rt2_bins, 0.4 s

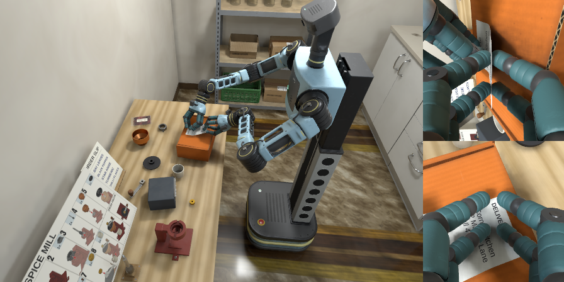R 575 -1 910, 32 65 -69, 90 -44 0, 6, tips 19 -11 131, 19 11 131, -19 11 130, -19 -11 131. L 492 0 912, 86 -9 -50, -50 5 -86, 0, tips 19 4 131, 19 -9 130, -19 -9 130, -19 4 130. Base. Camera 375 1048 1862, 6 -71 -70, -100 -9 0

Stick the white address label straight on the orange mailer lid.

0 128 128 128 128 128 128 242 128 128 128 128 128 128 128 129 128 128 128 128 128 128 128 128 128 128 255 128 128 128 128 127 129 128 128 128 128 128 128 128 128 128
